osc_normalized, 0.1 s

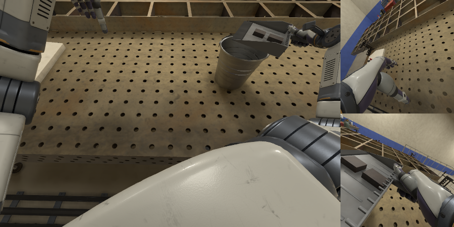R 396 -817 336, 44 -11 -89, 58 -72 38, 0, tips 65 96 79, 19 29 74, 5 30 70, -9 28 64, -21 30 61. L 623 -57 503, 0 0 -100, -100 0 0, 96, tips 15 12 123, 21 -106 124, 4 -106 125, -13 -107 122, -28 -104 102. Base. Camera 113 -34 686, 48 -25 -84, -46 -89 0

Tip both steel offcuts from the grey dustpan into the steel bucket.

[-0.082, -0.128, -0.058, 0.003, 0.004, -0.007, 1.00, 0.000, 0.000, 0.000, 0.000, 0.000, 0.000, 0.000, 0.000, 0.000, 0.000, 0.000, 0.000, 0.000, 0.000, 0.000, 0.000, 0.000, 0.000, 0.000, 0.000, 0.000, -1.00, 0.000, 0.000, 0.000, 0.000, 0.000, 0.000, 0.000, 0.000, 0.000, 0.000, 0.000, 0.000, 0.000, 0.000, 0.000, 0.000, 0.000, 0.000]
